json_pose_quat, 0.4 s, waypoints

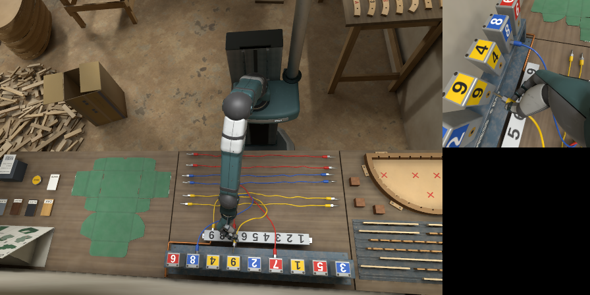R 679 -88 154, 57 49 -66, 0 -80 -60, 2, tips 20 35 125, 16 59 125, 6 45 63. Base. Camera 755 30 1388, -37 -14 -92, -5 99 -14
{"arm": {"position": [0.679, -0.088, 0.154], "rotation": [0.302, -0.905, 0.095, -0.284], "gripper": 0.002, "thumb": [0.020, 0.035, 0.125], "index": [0.016, 0.059, 0.125], "middle": [0.006, 0.045, 0.063]}, "base": [0.000, 0.000, 0.000]}

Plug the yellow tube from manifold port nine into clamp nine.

{"arm": {"position": [0.681, -0.077, 0.154], "rotation": [0.305, -0.905, 0.088, -0.282], "gripper": 0.000, "thumb": [0.017, 0.045, 0.122], "index": [0.017, 0.049, 0.122]}}
